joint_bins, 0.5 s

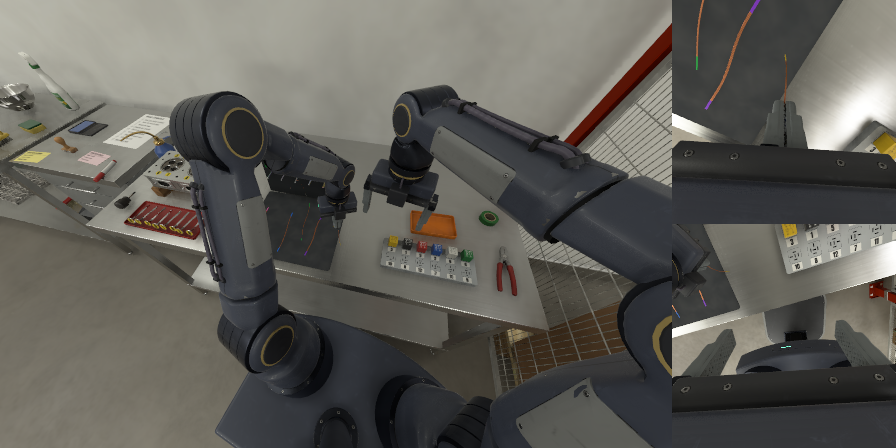R joints -54 29 -11 81 -9 84 46, 374 49 1160, 0 0 -100, 0 -100 0, 110. L joints -8 29 -7 106 -23 48 54, 447 216 946, 0 0 -100, 60 -80 0, 1. Torso joints 541. Camera 39 32 1546, 54 25 -80, 42 -91 0

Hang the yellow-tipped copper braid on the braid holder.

128 128 128 128 128 128 128 255 127 118 114 101 143 158 166 6 128
